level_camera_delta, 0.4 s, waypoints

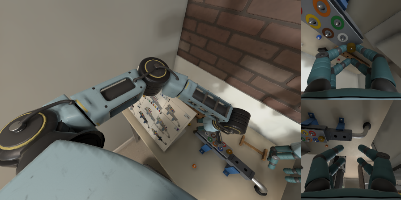R 456 444 35, -25 94 -23, 69 1 -72, 33, tips 19 -24 131, 19 25 131, -19 24 131, -19 -24 131. L 278 524 231, 1 94 34, -100 0 3, 16, tips 19 17 130, 19 -16 130, -19 -7 127, -19 6 127. Base. Camera 1497, 0 80 61, 100 0 0

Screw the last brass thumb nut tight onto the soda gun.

R500500501500500500500t500500500i500500500m500500500r500500500 L505500501500538499486t500491497i500513495m500504498r500496498 B500500500
